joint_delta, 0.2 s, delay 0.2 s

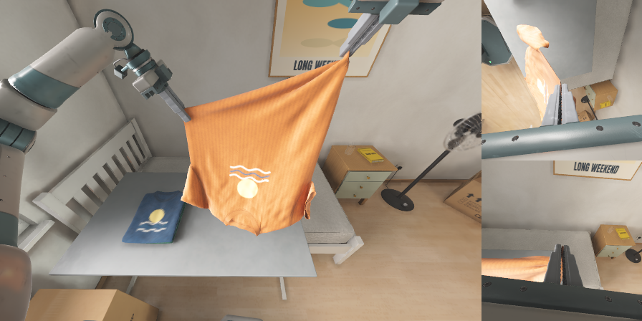R joints 127 42 -81 109 81 -94 -111, 644 -207 871, 76 0 -66, -3 -100 -3, 5. L joints 96 50 -67 94 106 -92 142, 646 243 673, 16 -42 -89, 99 7 15, 3. Torso joints 927. Base. Camera 147 8 921, 75 7 -65, 9 -100 0

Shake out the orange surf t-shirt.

R468557503712484486650498 L408599499698465592566497 B500500500
